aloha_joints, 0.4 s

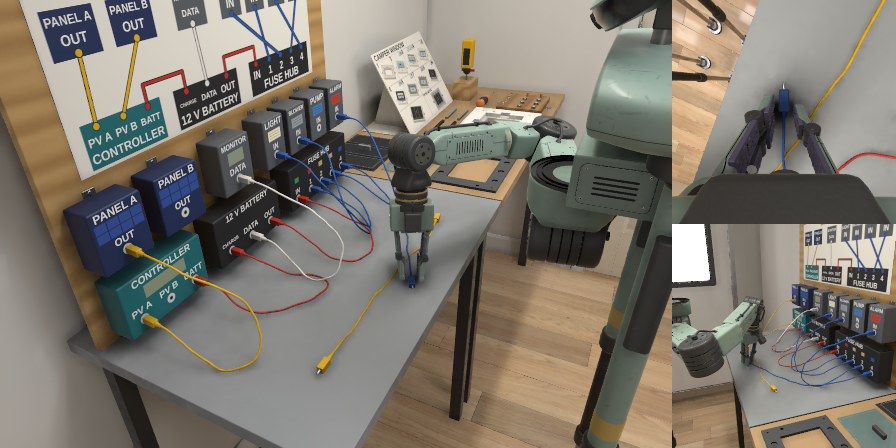R joints 81 90 -76 141 112 -91 -55, 496 -10 23, -9 19 -98, 89 45 0, 24. Torso joints 592. Base. Camera 174 795 648, 45 -73 -51, -87 -49 -6
[1.412, 1.579, -1.323, 2.458, 1.947, -1.596, -0.958, 0.20, 0.592, 0.000, 0.000, 0.000]

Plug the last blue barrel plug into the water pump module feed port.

[1.413, 1.577, -1.324, 2.461, 1.946, -1.595, -0.957, 0.00, 0.592, 0.000, 0.000, 0.000]
